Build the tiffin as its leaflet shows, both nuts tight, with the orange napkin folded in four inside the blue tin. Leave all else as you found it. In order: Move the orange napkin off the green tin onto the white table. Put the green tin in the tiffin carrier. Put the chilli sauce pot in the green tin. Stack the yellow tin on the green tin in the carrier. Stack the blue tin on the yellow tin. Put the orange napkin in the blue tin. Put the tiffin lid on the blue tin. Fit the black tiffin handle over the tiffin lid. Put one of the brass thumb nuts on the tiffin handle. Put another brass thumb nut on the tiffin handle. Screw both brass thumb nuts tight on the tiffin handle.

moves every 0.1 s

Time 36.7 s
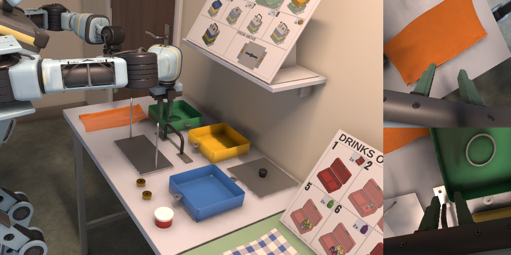C528 R490663563500600500586500551026e474591490 L433655596496599483403500525040e369599644

R501520500e499507504
R501524500499500499500
R501521501
R499522500500500500500
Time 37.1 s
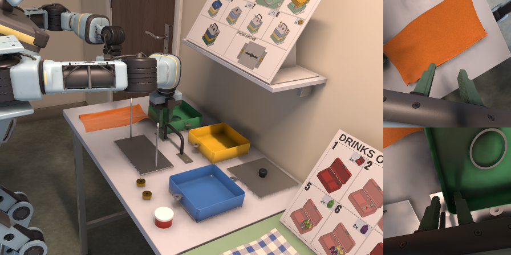C528 R490673563501600499586500551026e473595492 L433655596496599483403500525040e369599644

R500520500
R500512500
R500504500
hold
R500500500500500500474
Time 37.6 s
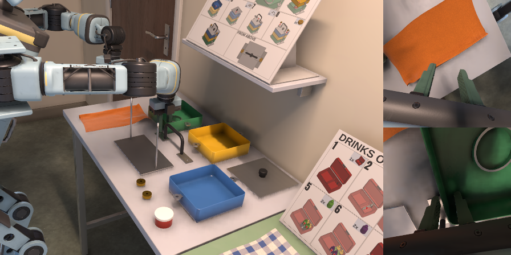C528 R490677563501600499586500551026e473598492 L433655596496599483403500525040e369599644

hold
hold
hold
R500498500
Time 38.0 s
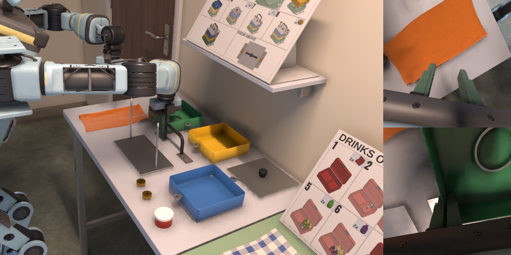C528 R490677563500600499586500551003e473598493 L433655596496599483403500525040e369599644

R500489500
R499477499
R495463496e504476489
R491454490e505470482
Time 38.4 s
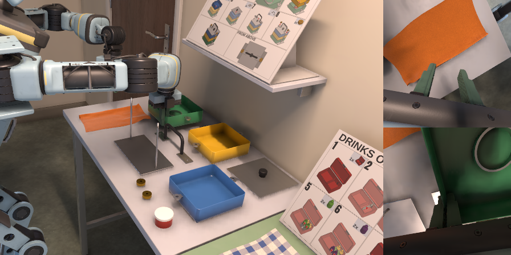C528 R489668562500600499586500551003e474593490 L434655596496599483403500525040e369599644

R491452479e506470471
R493456469e507475463
R497463461501501500500e506479456
R500470455e504483451
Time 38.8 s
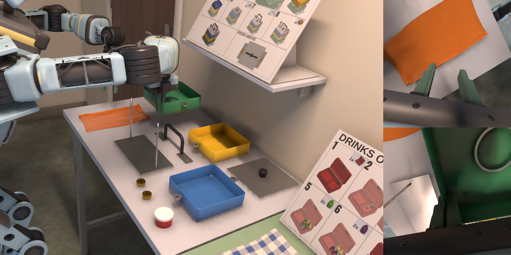C528 R485651550500600499586500551003e476582476 L433656596495598483403500525040e369600644

R503469453501501500500e500483449
R502476449
R503476450501501500500
R503477450
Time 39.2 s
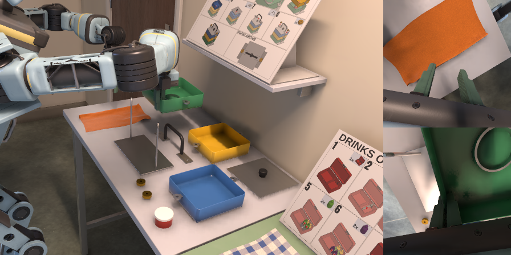C528 R486639529500600500587500550003e474577453 L433655596496599483403500525040e369599644

R500479450500500500500
R497482453500498500500
R495488463500497500500e488500464
R495493474501497500500
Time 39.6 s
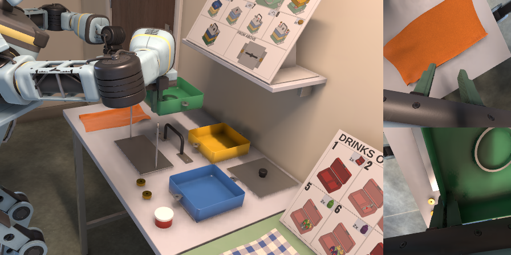C528 R484631509500600500585500552003e469577435 L433655596496599483403500525040e369599644

R497496486
hold
hold
hold
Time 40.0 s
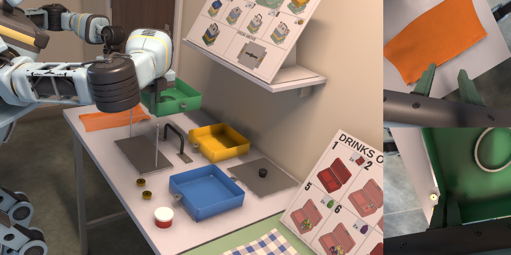C528 R483631506500600500585500553003e467578431 L433655596496599483403500525040e369599644

R488501495
R475502489
R469502486501500499500
R470502487
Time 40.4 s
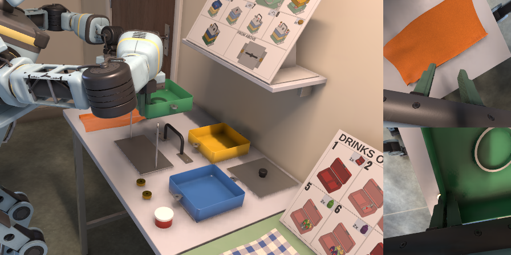C528 R474632502501600500585500553003e465579426 L433655596496599483403500525040e369599644

R474505489
R479509491e495503492
R488516495e497503494
R496519499
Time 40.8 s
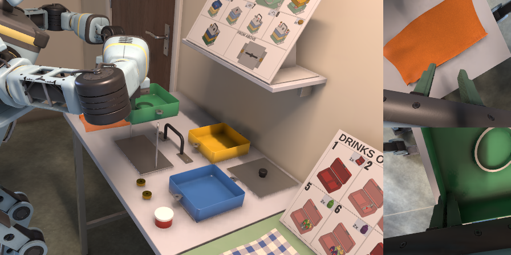C528 R465636499501600500585499553003e463581422 L433655596496599483403500525040e369599644

R499514500
R500504500
hold
hold
